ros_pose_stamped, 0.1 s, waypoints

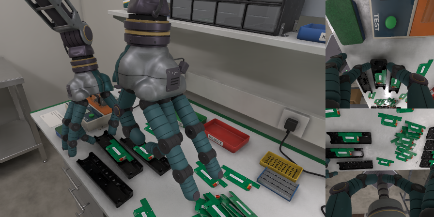R 434 -340 201, -9 3 -100, -70 -71 5, 13, tips 0 -21 208, 37 164 207, 0 20 210, -37 164 207. L 683 -156 48, -20 -17 -97, 67 -74 -1, 53, tips 0 39 231, 37 -124 232, 0 -43 234, -37 -125 232. Camera 63 -379 524, 86 0 -50, 2 -100 3
right_pose: {position: {x: 0.4341, y: -0.3404, z: 0.2014}, orientation: {x: 0.923, y: -0.381, z: -0.048, w: 0.006}}
right_gripper: {position: 0.0128}
right_thumb: {thumb_x: 0.0000, thumb_y: -0.0213, thumb_z: 0.2076}
right_index: {index_x: 0.0368, index_y: 0.1641, index_z: 0.2067}
right_middle: {middle_x: 0.0000, middle_y: 0.0197, middle_z: 0.2104}
right_ring: {ring_x: -0.0368, ring_y: 0.1638, ring_z: 0.2065}
left_pose: {position: {x: 0.6825, y: -0.1561, z: 0.0476}, orientation: {x: 0.924, y: 0.359, z: -0.124, w: 0.044}}
left_gripper: {position: 0.0532}
left_thumb: {thumb_x: 0.0000, thumb_y: 0.0389, thumb_z: 0.2310}
left_index: {index_x: 0.0368, index_y: -0.1239, index_z: 0.2320}
left_middle: {middle_x: 0.0000, middle_y: -0.0426, middle_z: 0.2338}
left_ring: {ring_x: -0.0368, ring_y: -0.1248, ring_z: 0.2318}

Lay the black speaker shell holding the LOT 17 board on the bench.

right_pose: {position: {x: 0.4263, y: -0.3448, z: 0.2022}, orientation: {x: 0.923, y: -0.382, z: -0.052, w: 0.010}}
right_gripper: {position: 0.0130}
right_thumb: {thumb_x: 0.0000, thumb_y: -0.0209, thumb_z: 0.2076}
right_middle: {middle_x: 0.0000, middle_y: 0.0203, middle_z: 0.2113}
right_ring: {ring_x: -0.0369, ring_y: 0.1639, ring_z: 0.2064}
left_pose: {position: {x: 0.6825, y: -0.1537, z: 0.0381}, orientation: {x: 0.924, y: 0.360, z: -0.122, w: 0.046}}
left_gripper: {position: 0.0406}
left_thumb: {thumb_x: 0.0000, thumb_y: 0.0380, thumb_z: 0.2310}
left_index: {index_x: 0.0369, index_y: -0.1240, index_z: 0.2319}
left_middle: {middle_x: 0.0000, middle_y: -0.0417, middle_z: 0.2338}
left_ring: {ring_x: -0.0369, ring_y: -0.1244, ring_z: 0.2320}
